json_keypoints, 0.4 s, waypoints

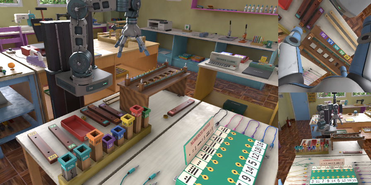R 357 149 359, 0 0 -100, 0 100 0, 160, tips 0 -93 158, 124 0 138, 0 93 158, -124 0 138. Base. Camera 1122 -671 642, -58 69 -44, 75 66 5
{"arm": {"points": [356.9, 148.7, 479.3, 356.9, 58.5, 359.3, 356.8, 238.9, 359.3], "thumb": [0.0, -93.3, 157.6], "index": [124.0, 0.0, 137.8], "middle": [0.0, 93.1, 157.6], "ring": [-124.0, 0.0, 137.8]}, "base": [0.0, 0.0, 0.000]}

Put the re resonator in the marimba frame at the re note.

{"arm": {"points": [363.8, 136.0, 475.2, 363.8, 52.9, 355.2, 363.9, 219.2, 355.3], "thumb": [0.0, -81.3, 157.6], "index": [124.1, 0.0, 137.7], "middle": [0.0, 81.1, 157.6], "ring": [-124.1, 0.0, 137.7]}}
